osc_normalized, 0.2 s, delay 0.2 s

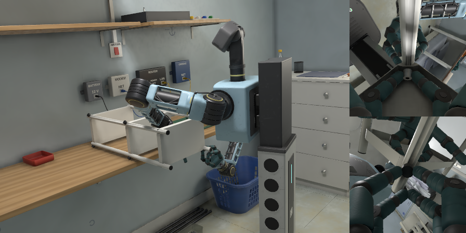R 240 -59 797, 16 71 69, 55 52 -66, 12, tips 18 -14 131, 19 14 130, -19 6 128, -19 -6 128. L 282 -37 835, -54 -55 -63, -17 -67 73, 112, tips 19 92 115, 19 -92 115, -19 -13 132, -19 12 132. Base. Camera -421 1307 1346, 50 -83 -23, -86 -50 -8

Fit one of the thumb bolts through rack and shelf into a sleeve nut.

[0.000, 0.000, 0.000, 0.000, 0.000, 0.000, 1.00, 0.000, 0.000, 0.000, 0.000, 0.000, 0.000, 0.000, 0.000, 0.000, 0.000, 0.000, 0.000, 0.000, 0.000, 0.000, 0.000, 0.000, 0.000, -1.00, 0.000, 0.000, 0.000, 0.000, 0.000, 0.000, 0.000, 0.018, -0.006, 0.000, 0.000, 0.000, 0.000, 0.000, 0.000]
